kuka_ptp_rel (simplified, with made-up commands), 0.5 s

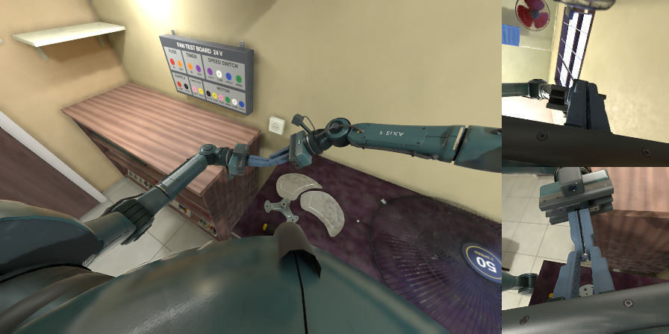R joints 89 28 -112 85 -38 34 -68, 502 20 989, 0 77 -64, 100 0 0, 15. L joints 31 22 -33 68 125 -71 -93, 502 40 971, 0 -100 0, 100 0 -1, 2. Torso joints 470. Base. Head 11 49. Camera 106 16 1395, 65 13 -75, 20 -98 0

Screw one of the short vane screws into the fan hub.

R: PTP_REL {A1 0.14, A2 0.05, A3 0.00, A4 0.10, A5 -0.01, A6 0.03, A7 0.11}
R: GRIP(7.0)
L: GRIP(0.0)
